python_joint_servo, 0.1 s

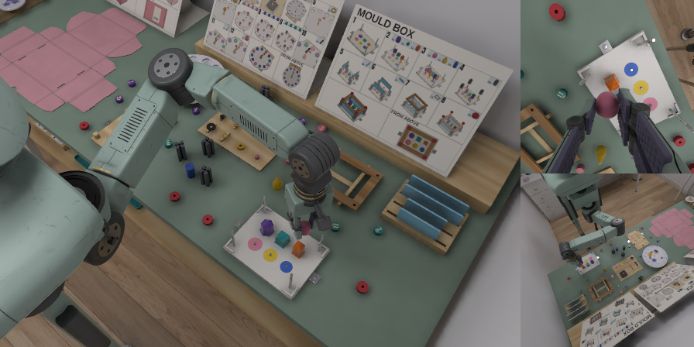R joints -15 108 80 112 70 92 24, 546 -304 136, 1 0 -100, -84 53 -1, 28. Torso joints 619. Base. Camera 113 -516 987, 46 36 -81, 61 -79 0
arm.servo_j([-0.270, 1.882, 1.389, 1.955, 1.228, 1.614, 0.414])
arm.gripper.move(0.028)
torso.move(0.619)
base.move(0.000, 0.000, 0.000)

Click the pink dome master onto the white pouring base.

arm.servo_j([-0.402, 1.861, 1.307, 2.117, 1.189, 1.636, 0.490])
arm.gripper.move(0.000)
